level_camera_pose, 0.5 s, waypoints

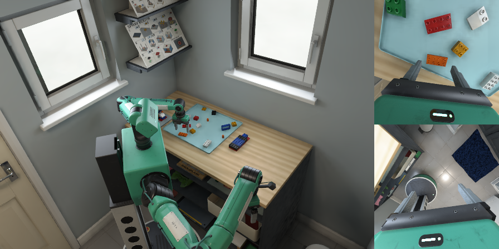R 171 1103 778, 0 100 0, 20 0 -98, 110. L -147 1318 1617, 0 100 0, 91 0 -40, 77. Base. Camera 1374, -5 62 78, 100 8 0
R543776445500600500520500402110 L463830654500600500591500460077 B500500500

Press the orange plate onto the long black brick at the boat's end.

L463839654499600500591501460077
